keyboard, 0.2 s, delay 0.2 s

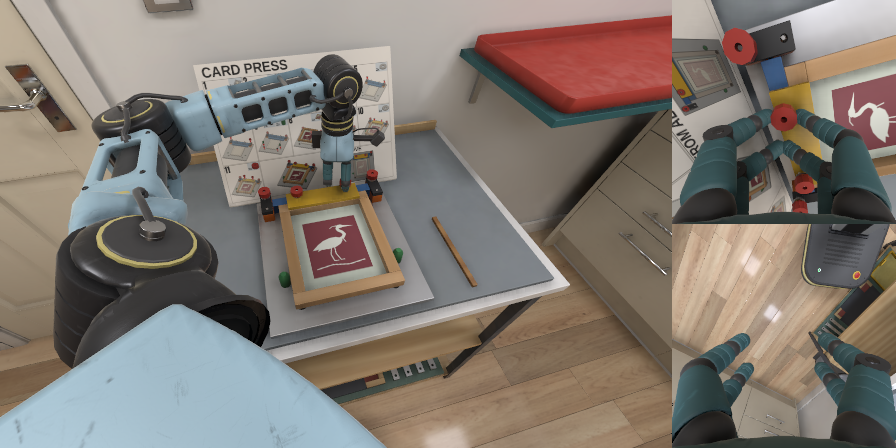R 429 382 -117, -1 100 0, -78 0 63, 70, tips 19 -43 131, 19 43 131, -19 43 131, -19 -43 131. L 2 452 504, 0 100 0, -3 0 -100, 19, tips 19 17 130, 19 -18 131, -19 -6 127, -19 4 127. Base. Head 46 50. Camera 535, 0 77 64, 100 0 0

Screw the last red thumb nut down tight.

R> x1 L> d3 w2 e9 x15
